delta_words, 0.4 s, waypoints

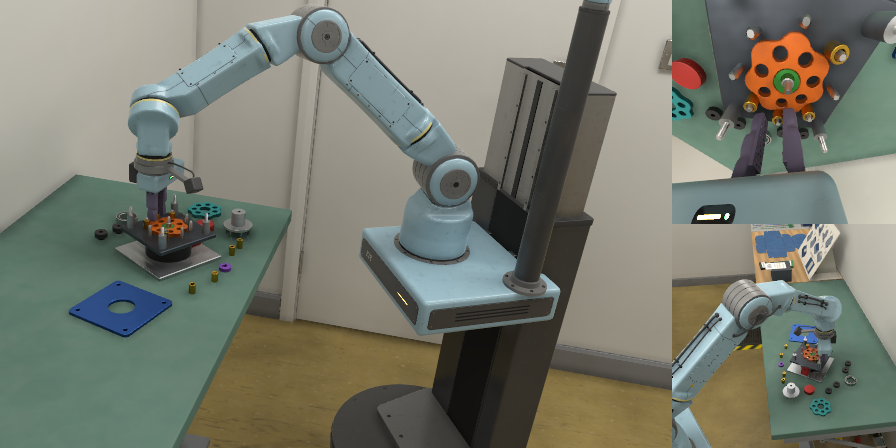R -271 619 1242, 0 100 0, -30 0 -95, 19. Base. Camera 692, 5 44 90, 99 -11 0

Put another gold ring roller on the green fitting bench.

R up 2 tipaway 0 close 11 B500500500
